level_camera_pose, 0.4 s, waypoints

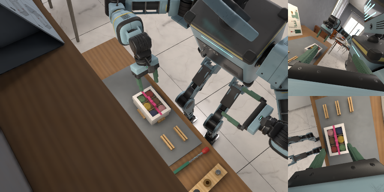R 52 1052 730, 20 94 -27, -81 0 -59, 70. L 365 922 564, -70 7 71, 65 -34 68, 110. Camera 1232, 3 84 54, 100 -3 0
R513763432520594473419500441070 L591731391430507571565466568110

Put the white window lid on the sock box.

done
